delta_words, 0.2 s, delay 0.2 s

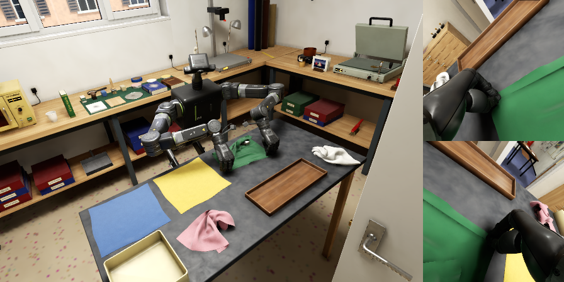R 24 808 991, 0 100 1, 46 1 -89, 0, tips 15 43 125, 22 48 125, 4 51 126, -13 47 122, -28 49 110. L 241 808 1097, 0 100 0, -49 0 87, 0, tips 13 -45 124, 22 -48 125, 3 -50 126, -13 -47 122, -28 -49 109. Base. Camera 823, -4 54 84, 100 8 0

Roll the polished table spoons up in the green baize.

R right 5 up 6 near 5 tipnear 1 ccw 1t505536480i496481490m501488495r500500500l500501500 L right 5 up 6 near 4 tipaway 0t507468482i497519491m502511494r500499500l500500500 B500500500
